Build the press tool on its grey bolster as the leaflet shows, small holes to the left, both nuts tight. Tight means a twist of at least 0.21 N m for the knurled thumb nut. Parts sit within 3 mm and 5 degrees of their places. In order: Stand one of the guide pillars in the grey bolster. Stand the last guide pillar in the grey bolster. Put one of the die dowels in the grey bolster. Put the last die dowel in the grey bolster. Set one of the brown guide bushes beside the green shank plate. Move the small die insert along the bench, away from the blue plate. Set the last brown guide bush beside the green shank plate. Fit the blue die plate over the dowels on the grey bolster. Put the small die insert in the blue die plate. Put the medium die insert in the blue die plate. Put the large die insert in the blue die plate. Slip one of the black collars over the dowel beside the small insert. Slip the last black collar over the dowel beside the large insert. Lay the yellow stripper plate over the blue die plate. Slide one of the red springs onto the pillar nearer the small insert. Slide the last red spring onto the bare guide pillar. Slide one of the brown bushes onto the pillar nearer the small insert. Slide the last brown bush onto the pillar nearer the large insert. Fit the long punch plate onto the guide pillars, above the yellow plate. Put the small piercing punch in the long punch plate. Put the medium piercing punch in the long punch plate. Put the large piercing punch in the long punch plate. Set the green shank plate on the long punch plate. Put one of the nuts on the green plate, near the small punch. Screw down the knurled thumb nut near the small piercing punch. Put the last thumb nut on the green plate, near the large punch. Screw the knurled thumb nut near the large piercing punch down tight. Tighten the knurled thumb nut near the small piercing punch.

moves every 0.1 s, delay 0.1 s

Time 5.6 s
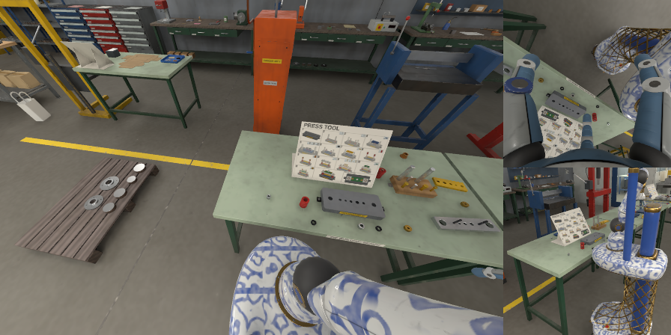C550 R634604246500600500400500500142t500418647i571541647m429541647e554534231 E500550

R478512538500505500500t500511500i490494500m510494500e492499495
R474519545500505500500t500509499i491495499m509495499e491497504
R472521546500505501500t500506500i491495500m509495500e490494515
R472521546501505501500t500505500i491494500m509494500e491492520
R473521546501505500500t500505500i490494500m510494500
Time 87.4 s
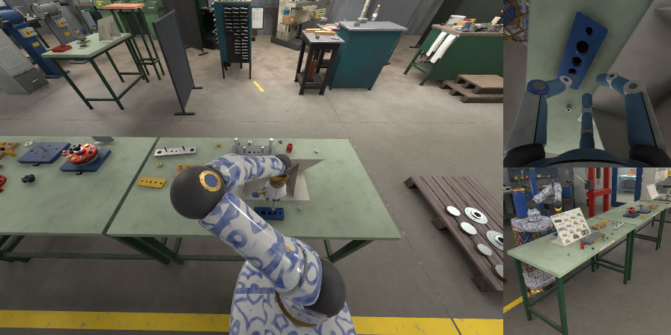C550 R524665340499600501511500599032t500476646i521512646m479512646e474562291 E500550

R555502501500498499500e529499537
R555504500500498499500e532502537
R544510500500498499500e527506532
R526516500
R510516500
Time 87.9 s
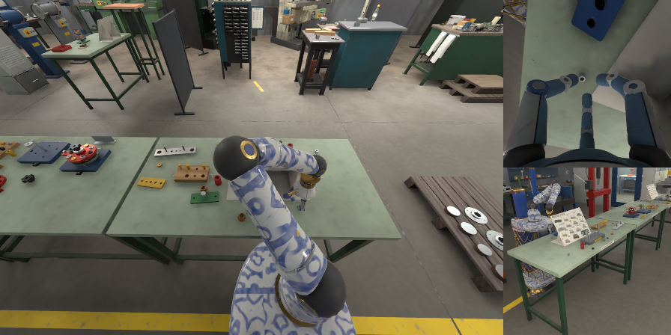C550 R551668341499600500507500600032t500476646i521512646m479512646e490562310 E500550

hold
R500502500
hold
hold
R500505499m501500500
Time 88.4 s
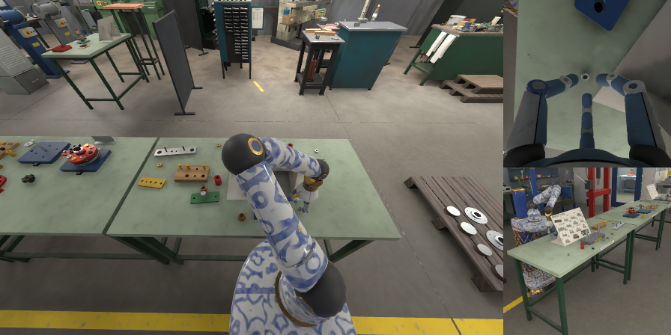C550 R554672341500600500507500600032t500476646i521512646m479512646e492564314 E500550

R501511498500499500500t500505498i493496497m508495497
R501516499t500501500i499499500m502499500
R500517499t500504499i495497498m505497498
R500514499t500511496i487492494m514492493
R500510500t500500501i500500501m501499500e499509506
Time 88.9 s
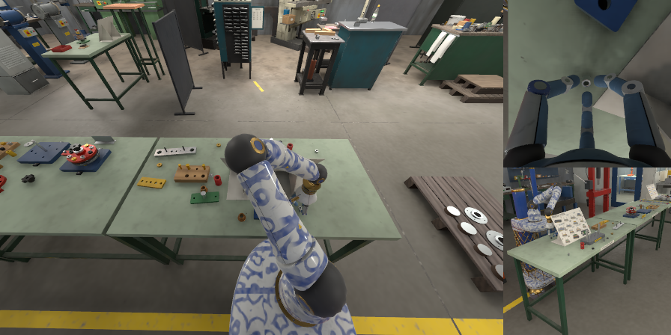C550 R554678340500600500506500600025t500479645i518510645m483510645e493567317 E500550

R500505500t500506498i493496497m508496497e498506503
Rt500494503i508504504m491506504
Ri506503503m492505503
Ri507504504m490505504
Rt500501500i500500501m500500501
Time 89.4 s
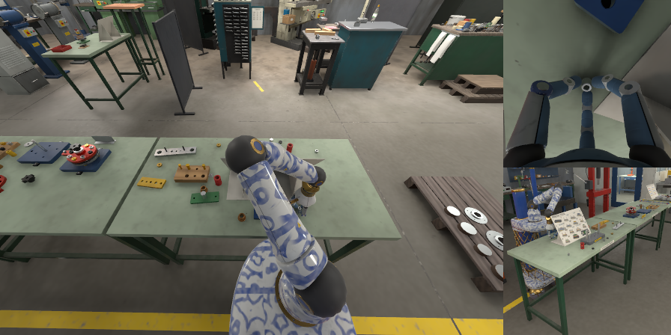C550 R554681340500600500506500600022t500480646i517509646m484509645e493569318 E500550

Rt500505500i496498500m504498500
Ri494497500m505497500
Rt500505500i495497500m504497500
Rt500505500i495497500m504497500
Rt500505500i495497500m505497500
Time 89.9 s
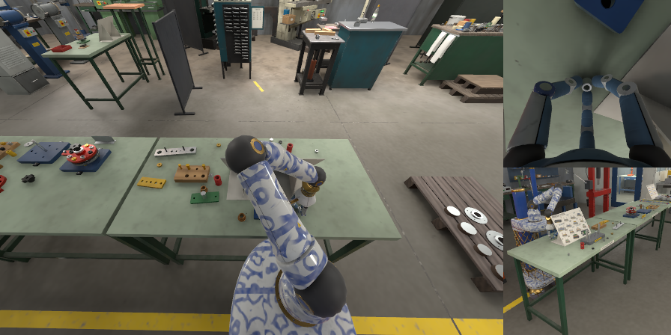C550 R554681340500600500506500600018t500483647i514508647m485509647e493569318 E500550

Rt500505500i494497500m505498500
Rt500503498i495497497m505498497
Rt500509494i487493491m512493492
Rt500515491i480488486m519489487
R501499500t500516491i479488486m520489487
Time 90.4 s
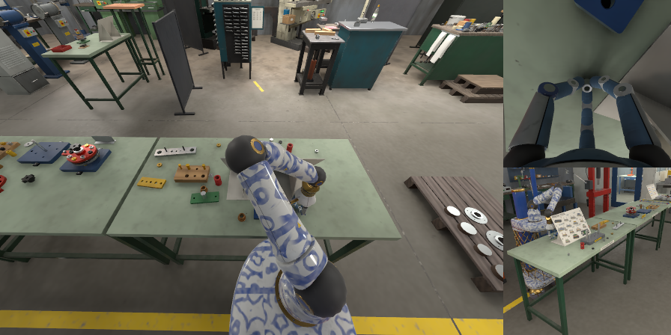C550 R554681340500600500506500600011t500486647i511507647m488507647e493569318 E500550

R502491500
R506483500i480489487
R522482497
R539487496499499500500t500515492e526497514
R551493497e535504522
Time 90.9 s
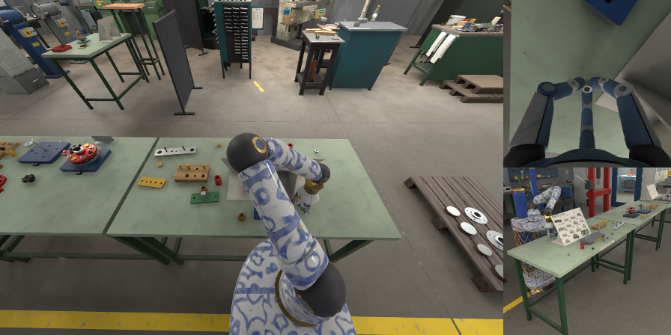C550 R559675340500600501506499600010t500487646i511506646m488506646e496565318 E500550

R555496499500499500500e540507524
R555497505500498500500e542510523
R552498513e540512520
R544498526500498499500e534514517
R534497538501498499500e526517515
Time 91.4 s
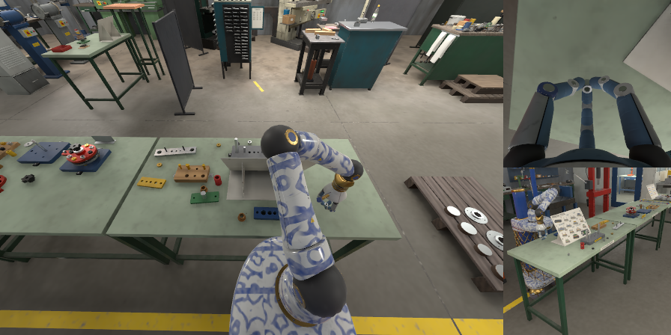C550 R583673340499600500503500600010t500487646i511506646m488506646e517569329 E500550

R519499546501498499500e515519512
R507502547e508519510
R499509534501499499500
R498515519
R498515508
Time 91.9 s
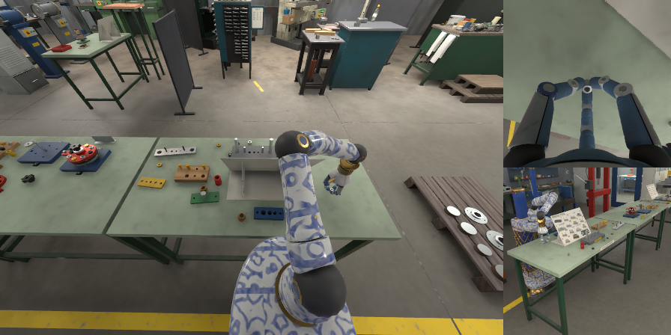C550 R596674362500600499500501600010t500487646i511506647m488506646e525579336 E500550

R499511503
R499508500i481488486m519488487
R499506500
R500504500
hold
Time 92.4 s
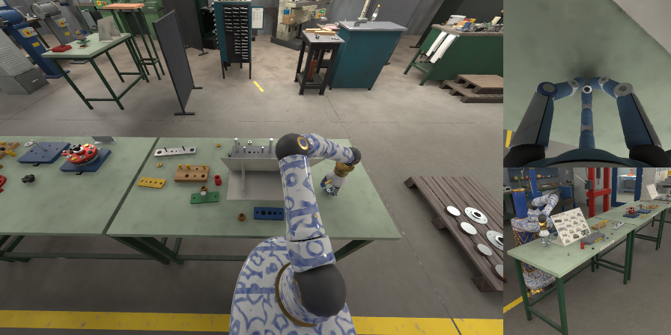C550 R595680364500600500500500600010t500487646i511506646m488506646e526582337 E500550

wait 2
Rt500508496i490494494m510494494
R500499500t500501500i499500500m501500500
Rt500499500i501500500m499500500
Rt500498500i501501500m499501500
Rt500498499i501501499m498501499
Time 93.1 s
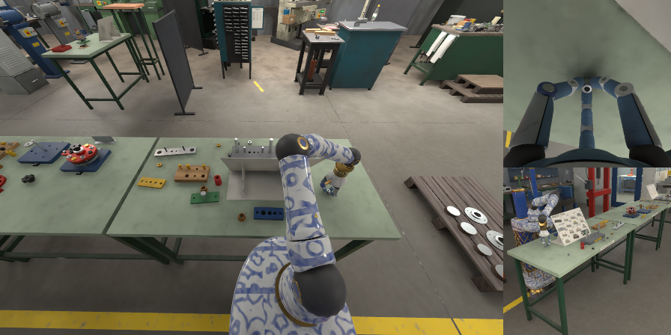C550 R595680364501600500500500600013t500486647i512507647m487507647e526582337 E500550

Rt500498499i502501499
Rt500492500i508504500m493504500
Rt500489501i511506501m491506501
hold
hold
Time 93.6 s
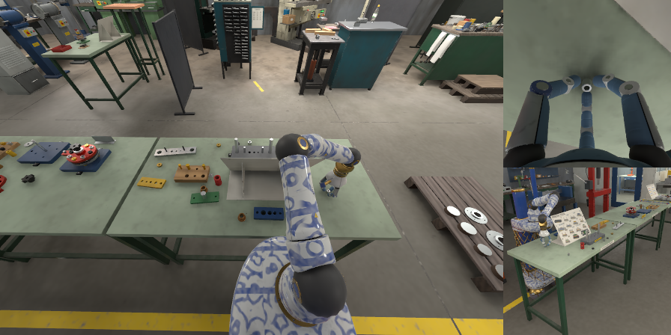C550 R595680364501600500500500600027t500478646i518510646m481510646e526582337 E500550

Rt500498500
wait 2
R500499500
hold
R500499500
R500494500
R500486500
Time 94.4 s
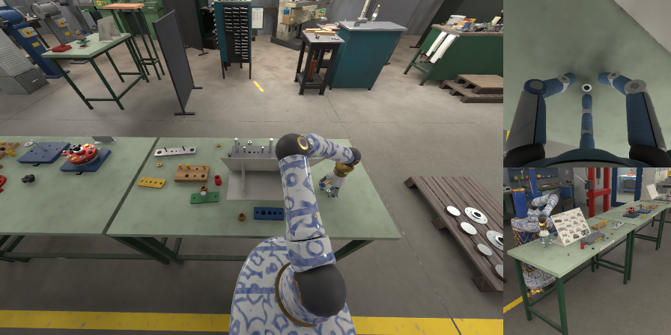C550 R595680364501600500500500600039t500473647i524514647m477513647e526582337 E500550

R500477495e496489495
R501469485e494482492
R501471472e494477489
R501482459e495477488
R495491452499499501500e493478487
